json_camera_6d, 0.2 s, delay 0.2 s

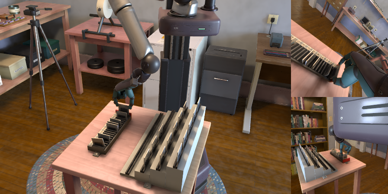R -96 35 1203, -1 86 51, -94 -19 29, 29, tips 15 17 124, 16 76 125, 6 45 64, -10 43 57, -22 42 52. Base. Camera 720, 2 -86 -51
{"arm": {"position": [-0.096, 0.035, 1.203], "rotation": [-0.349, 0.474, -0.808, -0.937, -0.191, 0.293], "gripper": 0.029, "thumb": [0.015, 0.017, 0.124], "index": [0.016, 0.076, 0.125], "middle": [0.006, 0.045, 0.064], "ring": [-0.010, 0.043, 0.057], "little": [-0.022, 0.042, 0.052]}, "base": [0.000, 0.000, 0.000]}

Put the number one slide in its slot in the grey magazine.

{"arm": {"position": [-0.095, 0.045, 1.209], "rotation": [-0.349, 0.475, -0.808, -0.937, -0.190, 0.293], "gripper": 0.014, "thumb": [0.016, 0.028, 0.123], "index": [0.017, 0.066, 0.124], "middle": [0.006, 0.045, 0.063], "ring": [-0.010, 0.043, 0.057], "little": [-0.022, 0.042, 0.052]}, "base": [0.000, 0.000, 0.000]}
